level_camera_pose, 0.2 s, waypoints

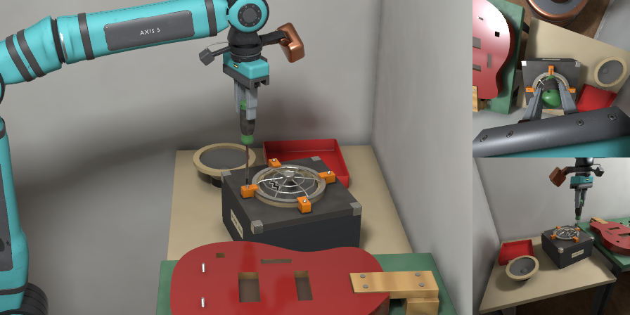R 9 702 1526, 0 100 0, -52 0 85, 31. Base. Camera 1814, -1 47 88, 100 2 0
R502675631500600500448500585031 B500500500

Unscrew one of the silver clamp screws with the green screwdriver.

R502676632500600500505500600000
